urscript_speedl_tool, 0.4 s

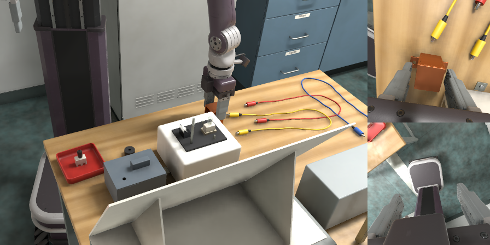R -410 485 900, 0 100 1, -100 0 -8, 94. L 136 731 940, 0 100 0, 45 0 -89, 56. Camera 777, 4 64 77, 100 -7 0

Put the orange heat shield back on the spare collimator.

speedl(in_tool([0.000, 0.000, 0.000, 0.00, 0.00, 0.00]), a=5) # right
rq_move(0) # right
speedl(in_tool([0.001, 0.000, 0.000, 0.00, 0.00, 0.00]), a=5) # left
rq_move(160) # left
